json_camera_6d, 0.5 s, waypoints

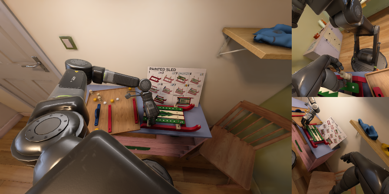R 600 94 245, 0 66 75, -35 -71 62, 96, tips 15 -12 123, 21 106 124, 4 106 125, -13 107 122, -28 104 102. L 20 142 604, 0 69 73, -41 -66 63, 28, tips 15 -25 125, 24 -68 125, 6 -68 126, -10 -41 63, -21 -39 57. Base. Head 34 49. Camera 658, 0 -66 -75
{"right": {"position": [0.600, 0.094, 0.245], "rotation": [-0.936, 0.266, -0.229, -0.351, -0.706, 0.616], "gripper": 0.096, "thumb": [0.015, -0.012, 0.123], "index": [0.021, 0.106, 0.124], "middle": [0.004, 0.106, 0.125], "ring": [-0.013, 0.107, 0.122], "little": [-0.028, 0.104, 0.102]}, "left": {"position": [0.020, 0.142, 0.604], "rotation": [-0.911, 0.303, -0.281, -0.413, -0.659, 0.628], "gripper": 0.028, "thumb": [0.015, -0.025, 0.125], "index": [0.024, -0.068, 0.125], "middle": [0.006, -0.068, 0.126], "ring": [-0.010, -0.041, 0.063], "little": [-0.021, -0.039, 0.057]}, "base": [0.000, 0.000, 0.000], "head": [0.601, 0.849]}

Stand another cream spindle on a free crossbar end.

{"right": {"position": [0.600, 0.094, 0.245], "rotation": [-0.936, 0.266, -0.229, -0.351, -0.706, 0.615], "gripper": 0.096, "thumb": [0.015, -0.012, 0.123], "index": [0.021, 0.106, 0.124], "middle": [0.004, 0.106, 0.125], "ring": [-0.013, 0.107, 0.122], "little": [-0.028, 0.104, 0.102]}, "left": {"position": [-0.064, 0.086, 0.574], "rotation": [-0.748, 0.494, -0.444, -0.663, -0.542, 0.516], "gripper": 0.028, "thumb": [0.015, -0.025, 0.125], "index": [0.024, -0.068, 0.125], "middle": [0.006, -0.069, 0.126], "ring": [-0.010, -0.040, 0.066], "little": [-0.021, -0.039, 0.059]}, "base": [0.000, 0.000, 0.000], "head": [0.599, 0.849]}
